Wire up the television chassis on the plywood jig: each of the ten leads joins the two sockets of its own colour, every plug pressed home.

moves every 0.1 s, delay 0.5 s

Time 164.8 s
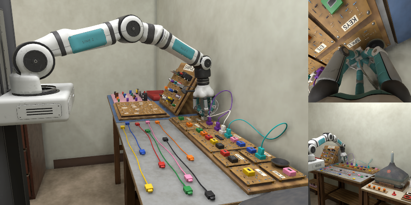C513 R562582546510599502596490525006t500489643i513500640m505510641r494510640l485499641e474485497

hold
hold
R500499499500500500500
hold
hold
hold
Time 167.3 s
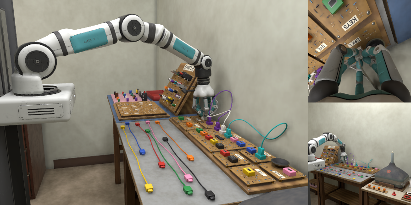C513 R562582546509600501596491525027t500478644i522496643m513517643r487517642l476495643e474484496

R500500499
R501502500501500499500i501499501m499500500
Ri501499501
hold
R500500499
R500497498i503500502
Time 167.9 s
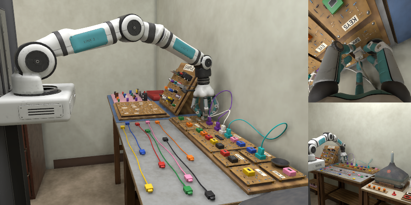C513 R563582546509600501596491525043t500471647i527491646m517524647r483524647l472491646e474484496

R499492498i503501502
R499486499
R496482499i500501499
R490481497i499500499
R479481493
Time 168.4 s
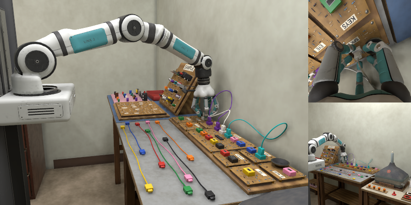C513 R563581546509600502596491525042t500471647i528490647m517523646r483524647l472491646e474484496

R465481488500499500500
R459485479500494500500
R464493462499485501500
R474501448499477502500
R484504441499472503500
